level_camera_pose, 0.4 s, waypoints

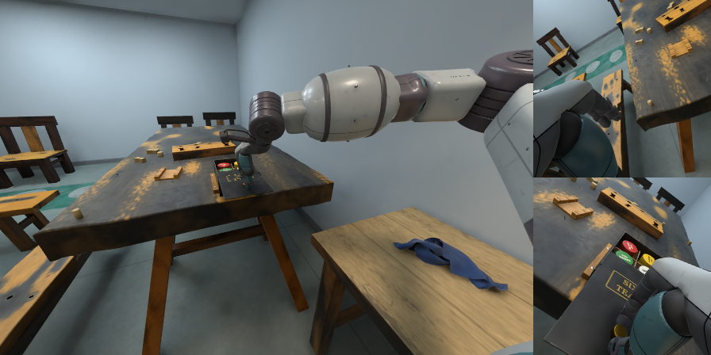R -66 253 534, -2 100 5, -36 -5 93, 6, tips 22 38 153, 24 74 154, 9 55 79. L -480 39 171, 0 100 0, 56 0 -83, 119, tips 21 14 152, 30 -130 154, 6 -130 154. Base. Head -34 24. Camera 1325, 0 41 91, 100 0 0
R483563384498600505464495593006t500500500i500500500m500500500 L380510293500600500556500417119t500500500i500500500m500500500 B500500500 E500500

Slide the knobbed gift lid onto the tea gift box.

R478563400497600506464494593000t502519495i502485495
